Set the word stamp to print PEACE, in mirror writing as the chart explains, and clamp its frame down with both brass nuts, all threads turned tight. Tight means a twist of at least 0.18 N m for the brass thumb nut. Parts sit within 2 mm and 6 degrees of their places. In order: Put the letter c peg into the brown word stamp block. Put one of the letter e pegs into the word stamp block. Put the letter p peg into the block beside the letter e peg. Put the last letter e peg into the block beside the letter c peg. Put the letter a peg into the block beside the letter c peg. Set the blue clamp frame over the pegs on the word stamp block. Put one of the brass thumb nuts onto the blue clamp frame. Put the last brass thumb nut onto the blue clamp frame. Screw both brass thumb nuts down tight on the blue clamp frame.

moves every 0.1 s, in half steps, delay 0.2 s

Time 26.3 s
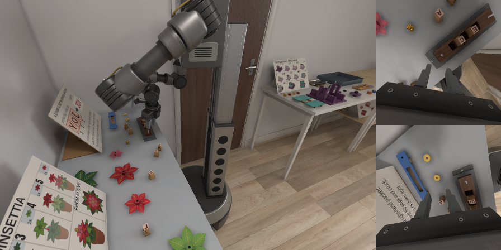C533 R401635509480598495595521523036e482602545 L446642459484598515544493590036e434563393

R494558425510462478500 L550534412486450475500e520502458
R498550448507472481500 L538534437488462481500e505494481
R500534472505482487500 L522526463490476488500e495494496
R500520487501490492500 L511514483494488493500
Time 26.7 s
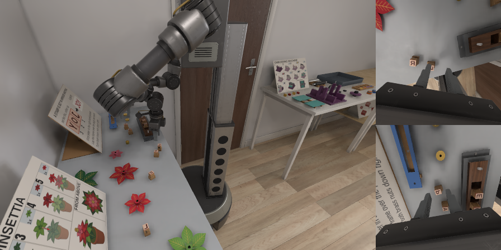C533 R400646491495600499587505549036e470598533 L457648440496600504508496600036e438562382

L504506495497496497500
R500502500
hold
hold
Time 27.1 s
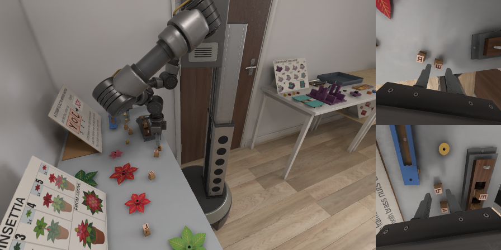C533 R400650489500600500584500555036e466597529 L459651437500600500500500600036e438562382

hold
hold
R502518501 L501516503
R502536501 L502530501
R502544501 L502540501
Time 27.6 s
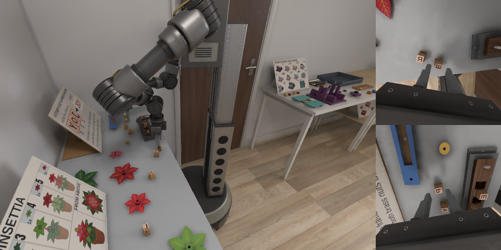C533 R400650489500600500584500555036e466597529 L459651437500600500500500600036e438562382

R500538500 L500538500
R500524500 L500526500
R499510502
hold
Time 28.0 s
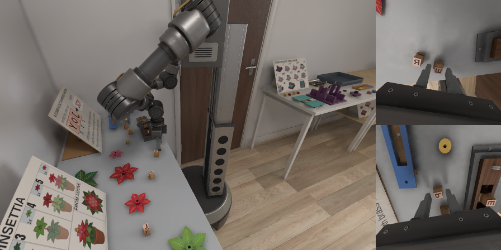C533 R400657489500600500584500555036e466597529 L459657437500600500500500600036e441565381

R500500500502500501464 L500498500500500500464
R500500500
hold
hold
